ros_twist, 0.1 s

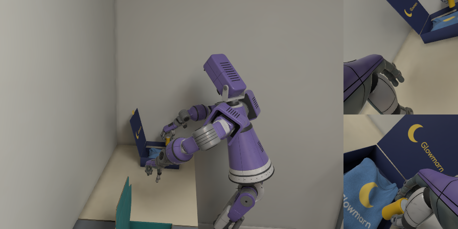R 535 -187 139, 13 -17 -98, 85 53 2, 25, tips 16 27 124, 24 67 125, 6 66 125, -10 43 56. L 350 352 166, 14 -6 -99, -90 41 -15, 54, tips 15 -12 124, 23 -81 125, 6 -81 125, -10 -41 66. Base. Camera -333 1593 1008, 41 -85 -32, -90 -44 4

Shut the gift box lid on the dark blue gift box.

right_twist: {linear: {x: 0.007, y: -0.106, z: -0.022}, angular: {x: 0.00, y: 0.00, z: 0.00}}
right_gripper: {position: 0.011}
right_thumb: {thumb_x: 0.000, thumb_y: 0.000, thumb_z: 0.000}
right_index: {index_x: 0.000, index_y: 0.000, index_z: 0.000}
right_middle: {middle_x: 0.000, middle_y: 0.000, middle_z: 0.000}
right_ring: {ring_x: 0.000, ring_y: 0.000, ring_z: 0.000}
left_twist: {linear: {x: 0.000, y: 0.000, z: 0.000}, angular: {x: 0.00, y: 0.00, z: 0.00}}
left_gripper: {position: 0.054}
left_thumb: {thumb_x: 0.000, thumb_y: 0.000, thumb_z: 0.000}
left_index: {index_x: 0.000, index_y: 0.000, index_z: 0.000}
left_middle: {middle_x: 0.000, middle_y: 0.000, middle_z: 0.000}
left_ring: {ring_x: 0.000, ring_y: 0.000, ring_z: 0.000}
cmd_vel: {linear: {x: 0.000, y: 0.000}, angular: {z: 0.00}}
